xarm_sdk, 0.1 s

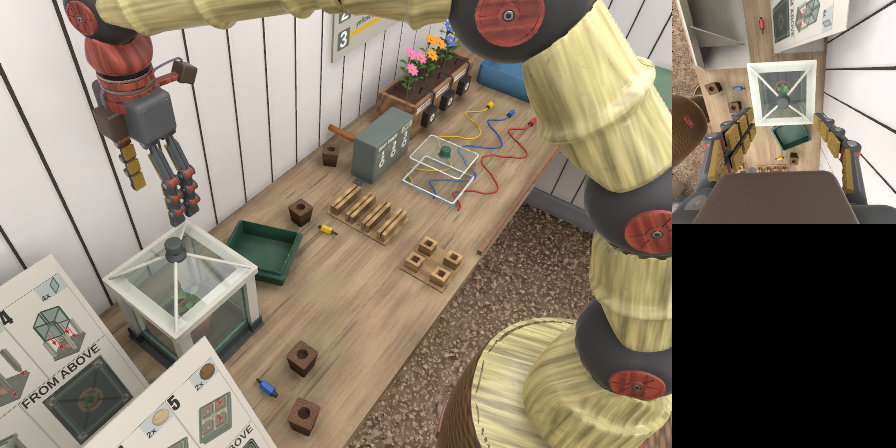R 712 23 363, 0 0 -100, 97 -26 0, 90. Camera 289 434 879, 23 -65 -72, -92 -38 5
arm.set_servo_cartesian([711.5, 22.5, 363.1, 180.0, 0.0, 75.1])
arm.set_gripper_position(581)

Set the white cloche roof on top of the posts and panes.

arm.set_servo_cartesian([709.1, 22.3, 364.6, 179.8, -0.1, 75.1])
